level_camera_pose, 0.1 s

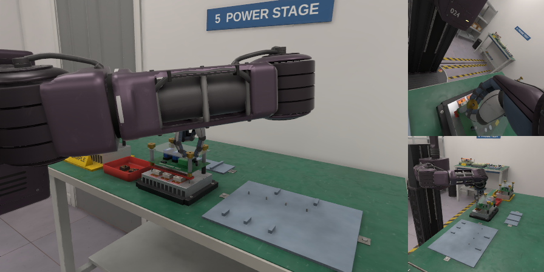R -31 200 635, 0 100 0, -100 0 6, 16, tips 14 24 104, 20 53 105, 5 53 105, -8 34 55, -18 33 49. Base. Camera 324, 1 24 97, 100 -2 0
R492550409500600500400500506016t500500500i500500500m500500500r500500500l500500500 B500500500

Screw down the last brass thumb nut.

R492550409501600500414500550000t500514495i499494498m499493497r500500498l501500498
